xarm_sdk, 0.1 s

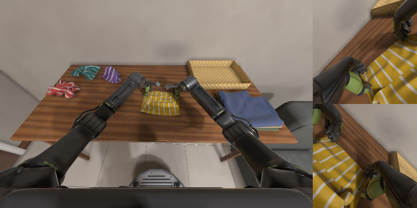R 617 -134 781, -1 0 -100, 100 10 -1, 37, tips 15 20 124, 21 73 126, 4 73 125, -13 73 122, -28 76 109. L 641 56 784, -1 0 -100, -97 24 1, 38, tips 15 -20 125, 21 -73 126, 4 -73 125, -13 -73 122, -28 -76 109. Base. Head 0 52. Camera 99 -1 1352, 61 0 -79, 0 -100 0
right.set_servo_cartesian([617.3, -133.7, 781.1, -179.6, -0.2, 95.7])
right.set_gripper_position(332)
right.move_thumb(15.3, 20.2, 124.0)
right.move_index(21.2, 72.6, 125.7)
right.move_middle(4.1, 72.8, 125.3)
right.move_ring(-12.8, 73.4, 122.1)
right.move_little(-27.7, 75.5, 109.2)
left.set_servo_cartesian([640.9, 56.3, 784.0, 179.4, -0.1, -103.7])
left.set_gripper_position(336)
left.move_thumb(14.6, -20.3, 124.9)
left.move_index(21.1, -73.5, 125.7)
left.move_middle(4.2, -73.0, 125.4)
left.move_ring(-12.9, -73.3, 121.9)
left.move_little(-27.7, -75.9, 109.2)
base.move(0.0, 0.0, 0.0)
head.move(0.0, 51.9)

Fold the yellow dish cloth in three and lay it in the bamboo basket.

right.set_servo_cartesian([617.3, -133.0, 778.0, -179.5, 0.0, 95.7])
right.set_gripper_position(330)
right.move_thumb(15.3, 20.3, 124.0)
right.move_index(20.7, 71.8, 126.0)
right.move_middle(4.2, 72.9, 125.3)
right.move_ring(-12.8, 73.5, 122.0)
right.move_little(-27.0, 75.4, 109.6)
left.set_servo_cartesian([641.0, 55.9, 781.0, 179.4, -0.1, -103.7])
left.move_thumb(14.5, -20.4, 124.9)
left.move_index(21.1, -74.2, 125.8)
left.move_middle(4.3, -72.6, 125.3)
left.move_ring(-12.8, -73.3, 121.8)
left.move_little(-27.1, -75.6, 108.7)
base.move(-0.1, 0.0, 0.0)
head.move(0.1, 51.8)
